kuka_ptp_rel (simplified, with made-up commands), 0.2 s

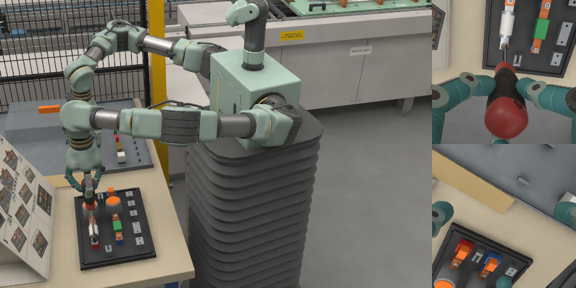R joints 101 49 -102 103 -116 102 31, 497 -274 1030, 0 0 -100, -98 18 0, 104, tips 0 -60 147, 51 30 147, -52 30 147. L joints 112 16 -114 74 -94 95 -130, 579 88 1095, 0 0 -100, -89 -46 0, 24, tips 0 21 145, 19 -7 144, -15 -13 144. Torso joints 424. Base. Camera 777 1275 2027, -37 -75 -56, -90 43 3

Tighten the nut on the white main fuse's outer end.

L: PTP_REL {A1 0.38, A2 0.20, A3 0.28, A4 -0.04, A5 0.15, A6 0.41, A7 4.29}
L: GRIP(9.4)
